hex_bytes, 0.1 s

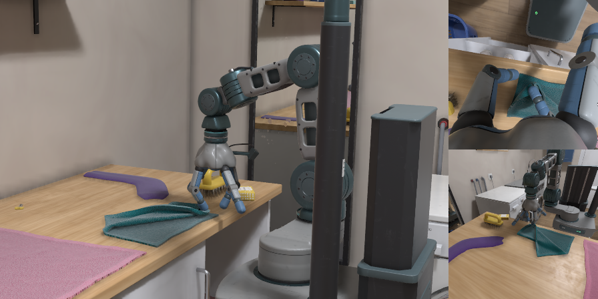R -14 480 1837, 0 100 0, -86 0 -52, 35, tips 0 -25 157, 124 0 138, 0 29 158, -124 0 138. Camera 515, 0 18 98, 100 -2 0

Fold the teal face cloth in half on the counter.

8047D9795800800800BEB800800800800800800800800800800800800
